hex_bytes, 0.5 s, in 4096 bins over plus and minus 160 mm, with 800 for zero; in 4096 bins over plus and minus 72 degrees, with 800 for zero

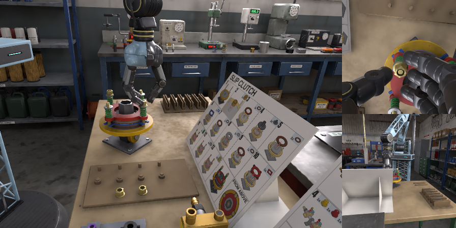R -77 273 729, -1 100 0, -97 0 -23, 22, tips 0 -22 175, 30 14 177, 0 24 179, -30 14 176. Base. Camera 1308, 2 41 91, 100 -4 0

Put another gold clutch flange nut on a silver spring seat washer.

B298896DD8047FE4C79C780073B8058008F48078008AA7FD8008F680E800800800
